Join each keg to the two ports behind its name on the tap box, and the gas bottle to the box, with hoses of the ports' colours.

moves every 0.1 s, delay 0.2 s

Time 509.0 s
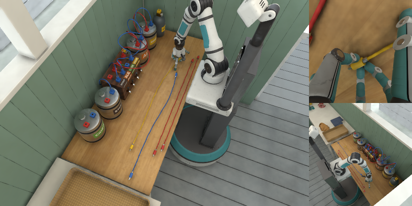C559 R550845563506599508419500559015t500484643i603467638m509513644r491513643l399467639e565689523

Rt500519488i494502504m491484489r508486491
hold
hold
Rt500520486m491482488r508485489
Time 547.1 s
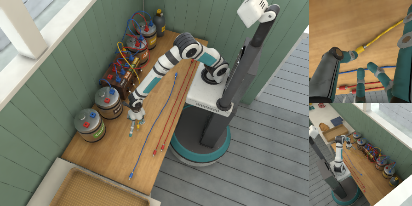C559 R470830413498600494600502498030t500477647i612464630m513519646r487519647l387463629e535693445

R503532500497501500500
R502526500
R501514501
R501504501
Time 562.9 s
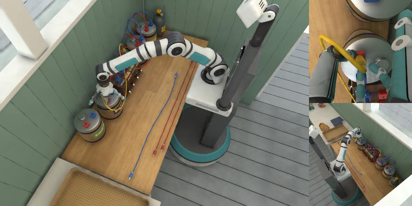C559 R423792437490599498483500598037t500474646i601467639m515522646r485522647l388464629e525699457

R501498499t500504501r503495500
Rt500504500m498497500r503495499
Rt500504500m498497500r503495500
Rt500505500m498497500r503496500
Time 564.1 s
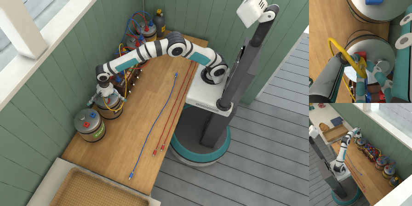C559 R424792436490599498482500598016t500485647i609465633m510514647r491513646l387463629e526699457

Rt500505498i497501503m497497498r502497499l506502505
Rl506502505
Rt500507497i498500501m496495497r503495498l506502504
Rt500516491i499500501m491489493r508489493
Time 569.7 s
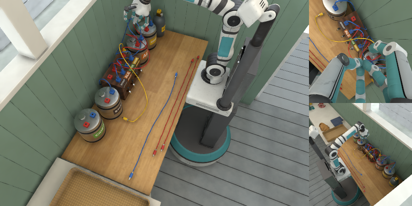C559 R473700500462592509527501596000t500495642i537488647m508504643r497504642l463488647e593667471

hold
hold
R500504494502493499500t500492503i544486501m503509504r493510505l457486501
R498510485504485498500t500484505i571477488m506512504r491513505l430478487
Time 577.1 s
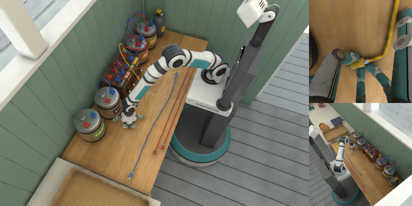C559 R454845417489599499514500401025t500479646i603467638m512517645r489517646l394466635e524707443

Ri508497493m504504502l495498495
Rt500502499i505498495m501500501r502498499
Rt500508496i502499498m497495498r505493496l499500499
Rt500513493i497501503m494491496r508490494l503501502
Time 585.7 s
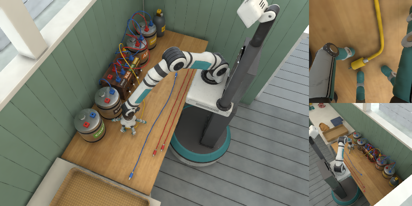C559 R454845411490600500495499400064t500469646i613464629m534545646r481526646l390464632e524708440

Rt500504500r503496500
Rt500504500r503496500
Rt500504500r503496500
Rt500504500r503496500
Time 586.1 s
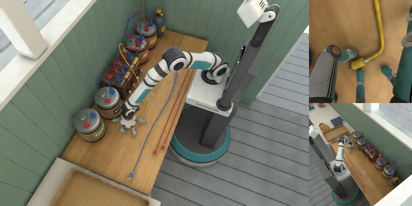C559 R454845411490600500495499400057t500474646i613464629m534545646r484521647l390464632e524708440

Rt500504500r503496500
Rt500504500r503496500
Rt500504500r503496500
Rt500504500r503496500
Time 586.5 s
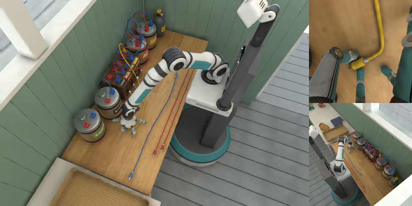C559 R454845411490600500495499400050t500478646i613464629m534545646r488517647l390464632e524708440

Rt500504500r503496500
Rt500504500r503495500
Rt500505500r501499500
Rt500513492i497500502m490489499r508489492l499500499
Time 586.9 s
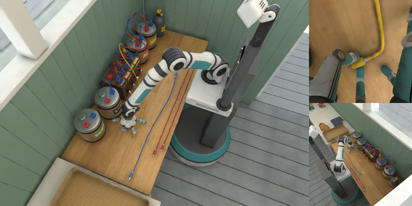C559 R454845411490600500495499400044t500482646i613464629m534545646r490514647l390464632e524708440

Rt500525481i494501505m482477494r515479482l502500501
Rt500533471m475468488r520471472l505501504
Rt500529475i494502505m484478492r519468470l506502505
Rt500526481i494502505m490487494r518462469l504502503
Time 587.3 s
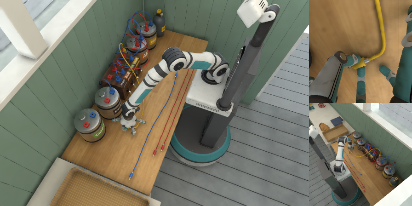C559 R454845411490599500495499400034t500488644i610464631m528537645r493515647l391465633e524708440

Rt500522484i494502505m496495499r517458466l503501502
Ri494502504m495495498r517457465
Ri494502504r517457464
Rt500523482i494502504m495496497r517457463l498499499
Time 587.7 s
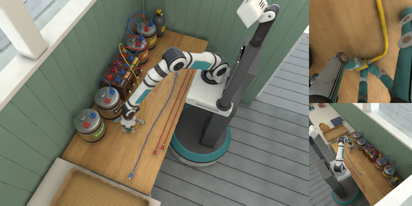C559 R453845411489599500495500400016t500494641i603466637m514519639r496519648l401468641e524708440

R501499500500500500500i494502504
Ri493502504m495497497r516456462
hold
hold
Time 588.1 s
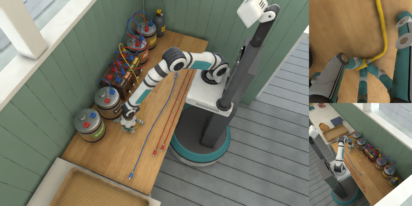C559 R454845411489599501495500400016t500494642i599468640m512518639r495518648l402468641e524708440

R501499501500500500500i494502503m497497498r517456461
hold
Rt501523482i494502503m498498498r517456460l501500500
R501499500
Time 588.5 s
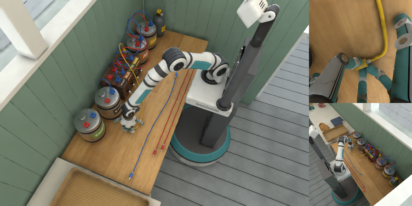C559 R454845411490600501495500400015t500493642i596469642m511519639r494518649l400467640e524708440

Rt501522484m498498499r518457462l501501501
Rt500511493i498501501m500499500r512478486
Rt500500499i501500500m501500501r501501500l499500500
Rt500500499m501501500
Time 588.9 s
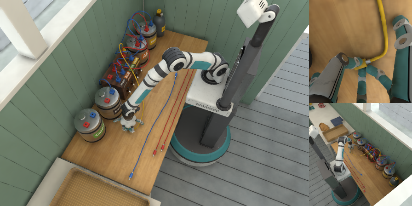C559 R454844411490600501495500400015t500493643i593469643m510519638r493517649l401468640e524708440

Rt500500499m501501500r500500499
Rt500500499m501502500r499499499
Rt500499499i500500499r499500499
Ri501500499r499500499
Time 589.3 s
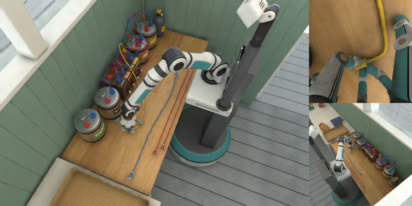C559 R454844411490600501495500400019t500491643i594469643m511519638r493520650l401468640e524708440

Ri500500499m500500501
Rm499499500
R501499501500500501500m499498500
Ri499500501m498498499
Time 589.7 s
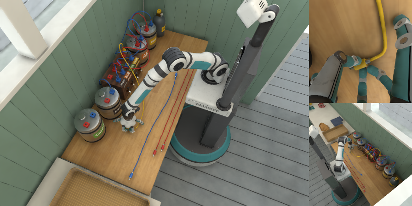C559 R454845411490600501495500400021t500490642i594469642m512521639r492520648l401468641e524708440

Rm498498499
Rm498498499
Rm498497499
Rm499498500
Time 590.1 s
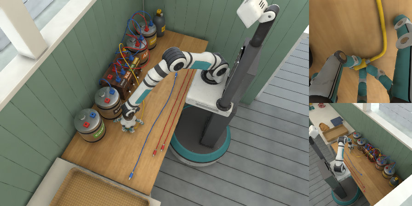C559 R454845411490599501495500400019t500490642i594469642m510519638r492520648l401468641e524708440

Rt500501500m499498500
hold
Rm499497499
hold
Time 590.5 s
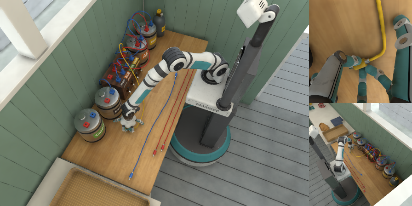C559 R454844411490599501495500400019t500490642i594469642m509518639r492520648l401468641e524708440

hold
hold
hold
R501500501500500501500m498497499
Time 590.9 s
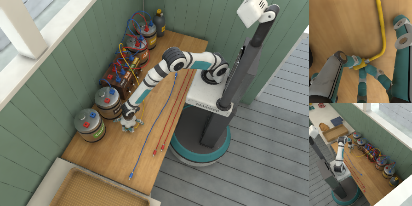C559 R454844411490599501495500400018t500490643i594469642m509517639r492520648l401468641e524708440

hold
Rt500502499
Rm498497498
Rt500503499m498495497r501499500
R501493501498503500500t500500499m500498498r499501500
R501483501495508498500t500490502i505499498m506504503r495502500l496498497
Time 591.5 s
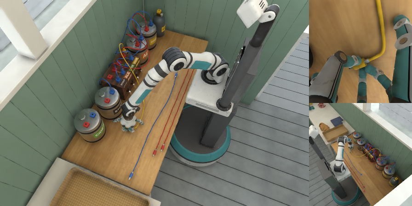C559 R454844411490599501495500400018t500490643i594469642m509517639r492520648l401468641e524708440

R499471500495508498500t500485503i512496492m510510507r493503499l492497494
R498463496t500486504i513496491m510511508l493498495
R497461494i511497492r496501499
R497464494t500497501i509497493l493498494
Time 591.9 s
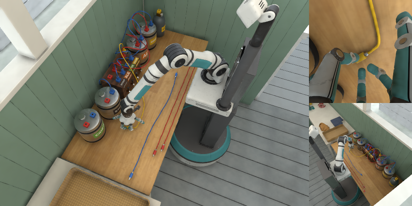C559 R453836411492600497486495401032t500479645i601467639m515521642r487522648l397466637e526704442

R498474496m501501501l495498496
Rt500499500i503499497m500499501r499499500l495498495
Rm499498501l497499497
Rl497499497
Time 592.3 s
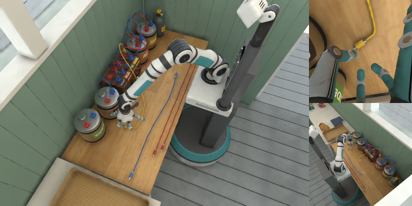C559 R452824408492600497486495401040t500474646i611464630m519526646r485522647l390464632e531698443

Rm499500500r501499500
R502508501501500500500t500503500m498498500r503497500
R503522503503499501500m497496500
R504534503503498501500
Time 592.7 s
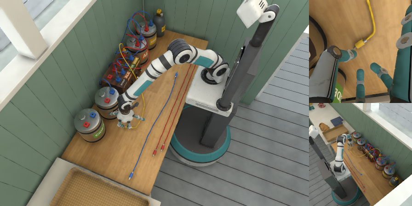C559 R452824409492600497486496401039t500474646i610464632m518525647r484521647l388463629e531698443

R503536503503498502500m497496500
R502534502t500502499m499498499r501498499
R502529501t500507497i501500499m497495497r504494497l503501503
R502519501t500499500i503499497m500499500r500500499l500501500
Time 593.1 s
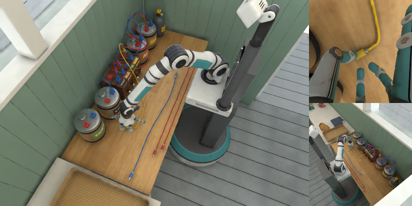C559 R453840410490600501488500401031t500477646i610464632m515520647r487518647l387463629e526706440

Rt500498501i504499496m499499501r499501500l499500500
Ri504499496
Rt500499501
Ri503499497r499501501
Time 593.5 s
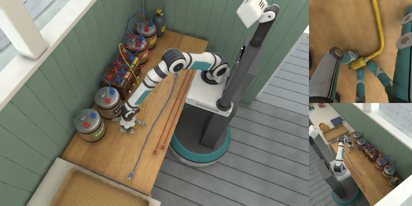C559 R453845410490599501488500401028t500478646i610464632m513518646r488517646l387464629e524709439

Rt500503501m499498501r501498501
Rt500505500m498497500r502497500
Rt500505500r503496500
Rt500506500i502499498m497497501r503496500
Rt500505500m497497501r503496500
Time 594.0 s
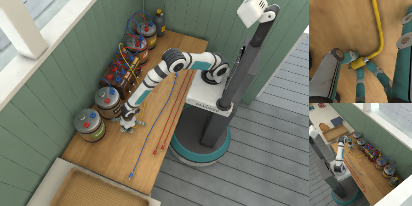C559 R453845410490599501488500401023t500480647i611464631m512516646r488516647l388464630e524709439

Rt500501500r503496500
Rt500509495i501500499m495494496r505493496l500500499
Rt500524484i499501501m488484487r512483487l502500502
Rt500535471i496502504m482476477r518475476l505501504
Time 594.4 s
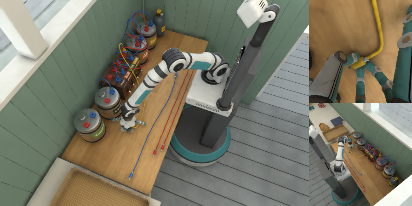C559 R453845410490599501488500401018t500483648i611464631m510514647r490514648l388464630e524709439

Rt500536469i494502505m483474476r518474475l506502505
R501499500t500535470i493502505l507502505
Rt500534471i494502505m485474478l506502505
Rt500534472i494502504m486474478r515473477l506502504
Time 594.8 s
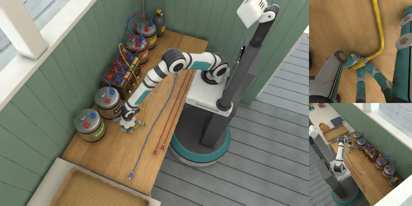C559 R453845410490599501488500401013t500486646i607465634m507513645r493512645l393465634e524709439

Ri494502504l506502504
Ri495501503l502501501
Ri498500501l491497492
Ri501500500
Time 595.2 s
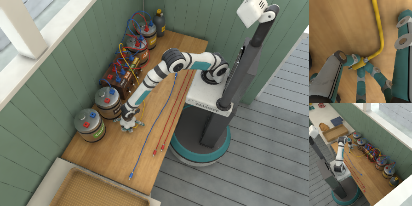C559 R453845410490600501488500401012t500486646i600468639m507512645r493512646l401468640e524709439

Rl489496490
hold
hold
hold
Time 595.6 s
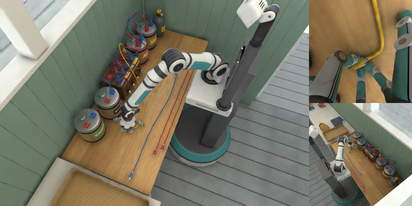C559 R453845410490600501488500401012t500486646i601467639m507512645r493512646l391465632e524709439

hold
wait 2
R501490501
R501478501
R500460500498500499500
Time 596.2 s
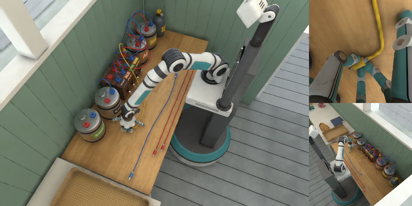C559 R453845410490600501488500401012t500486646i601467639m507512645r493512646l390464630e524709439

R501446500496500499500
R500435496495501501500
R499429492495503504500
R493427491494510507500
